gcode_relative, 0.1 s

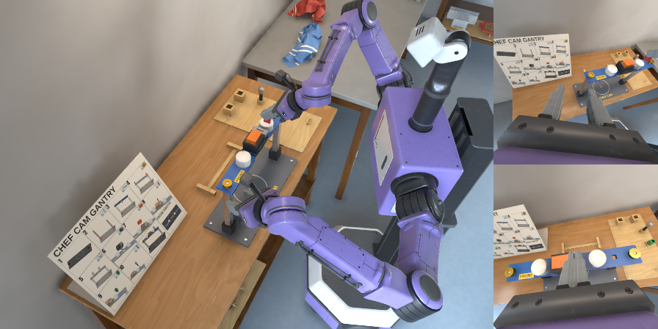R 498 -48 350, 64 -26 -72, -37 -93 0, 1. L 545 319 406, 52 -57 -64, -74 -67 0, 42. Camera 488 899 1269, 5 -63 -78, -100 -9 1

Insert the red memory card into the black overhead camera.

T1 G91 G1 X-0.2 Y-0.1 Z-0.7 A0.0 B0.0 C0.0 S0.0
